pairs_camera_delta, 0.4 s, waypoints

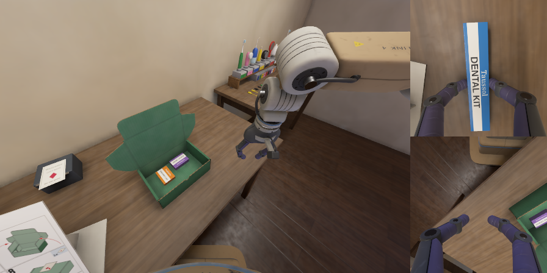R 154 65 460, 0 64 77, -100 0 0, 31, tips 0 -24 146, 0 23 147. L -767 343 423, -11 77 63, -65 -53 54, 31, tips 0 24 146, 0 -24 146. Base. Head 0 44. Camera 558, 0 -72 -70

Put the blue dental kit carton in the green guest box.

R: position x=+0 y=+0 z=+0 rotation rx=+0.0 ry=+0.0 rz=+0.1 grip=+1 thumb thumb_x=+0 thumb_y=+0 thumb_z=+0 index index_x=+0 index_y=+0 index_z=+0 | L: position x=+4 y=-34 z=-31 grip=-14 thumb thumb_x=+0 thumb_y=-7 thumb_z=-2 index index_x=+0 index_y=+12 index_z=-3 | base forward=+0 left=+0 turn_left=+0.0 | head pan=+0.5 tilt=-0.5
